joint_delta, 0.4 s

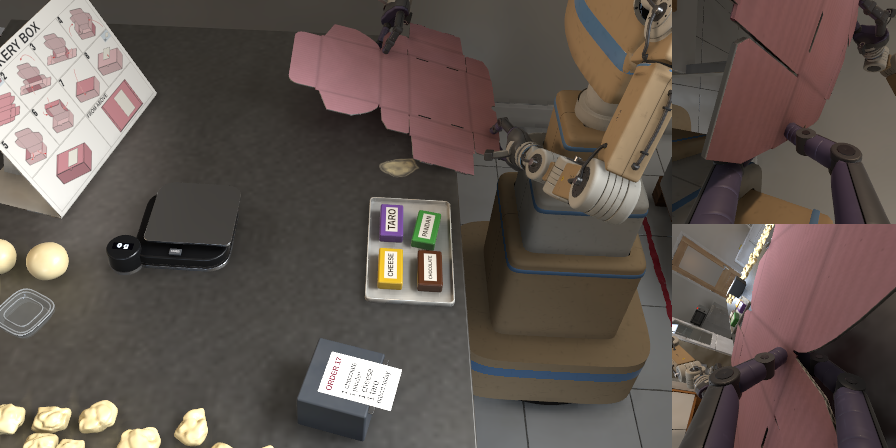R joints 55 29 -64 35 -59 48 155, 490 -179 51, 20 92 -34, 47 -39 -79, 1, tips 0 -4 144, 0 13 144. L joints 28 40 -103 103 20 0 -153, 237 22 -25, 32 -87 -37, 10 -36 93, 0, tips 0 7 145, 0 -7 146. Torso joints 496. Base. Camera 538 1418 1114, 3 -69 -72, -100 -5 2

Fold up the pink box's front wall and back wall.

R501502492508510501480499t500509496i500490496 L498505506513494489527500t500481490i500531480 B500500500
